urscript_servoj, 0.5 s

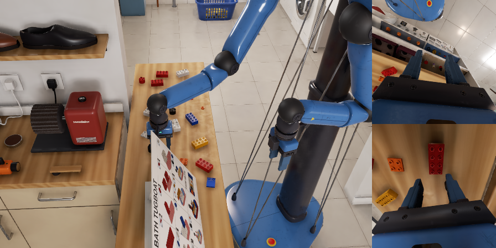R joints -17 28 60 -2 -89 120, 573 -75 59, -1 -4 -100, 97 -23 0, 50. L joints 0 -31 141 0 -110 0, 235 216 157, 0 0 -100, 0 100 0, 49. Torso joints 832. Base. Camera 791 863 1034, -24 -71 -67, -94 33 0
servoj([-0.2918, 0.4856, 1.0443, -0.0315, -1.5512, 2.0979]) # right
rq_move(121) # right
servoj([-0.0031, -0.5431, 2.4649, -0.0027, -1.9223, 0.0028]) # left
rq_move(121) # left
set_torso([0.832])
set_base([0.000, 0.000, 0.0000])

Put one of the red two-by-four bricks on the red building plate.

servoj([-0.3168, 0.5690, 0.8792, 0.0047, -1.4447, 2.3089]) # right
servoj([-0.0047, -0.5436, 2.4655, -0.0026, -1.9224, 0.0045]) # left
